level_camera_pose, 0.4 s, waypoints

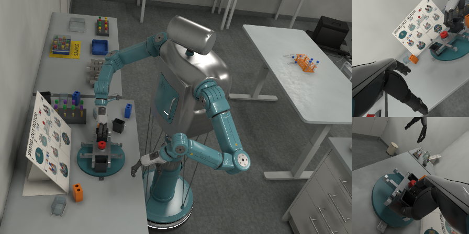R -160 1221 1247, -1 100 -8, 14 -8 -99, 32, tips 15 23 124, 21 70 125, 4 71 125. L 76 1126 936, 0 100 0, 99 0 15, 96, tips 15 10 124, 21 -102 125, 4 -103 125. Base. Camera 1329, 12 64 76, 98 -18 0
R460805562499600492514492401032t500500500i500500500m500500500 L519781484500600500599500515096t500500500i500500500m500500500 B500500500

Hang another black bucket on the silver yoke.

R460813562499600492514492401017t502529491i499480494m500488496 Lm500499500
